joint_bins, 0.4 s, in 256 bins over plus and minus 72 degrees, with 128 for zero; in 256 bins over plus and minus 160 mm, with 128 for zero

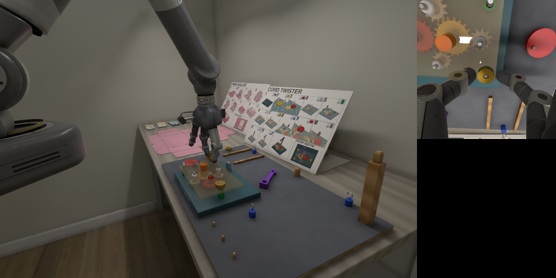R joints 21 35 1 115 -10 35 -83, 517 -167 88, 0 0 -100, 58 82 0, 32, tips 0 -29 176, 30 120 161, 0 26 178, -30 124 157. Torso joints 804. Base. Camera -63 -547 374, 79 52 -32, 53 -85 -8

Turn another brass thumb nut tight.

145 129 148 128 105 129 65 46 128 131 128 128 128 128 128 126 128 128 128 128 128 128 128 128
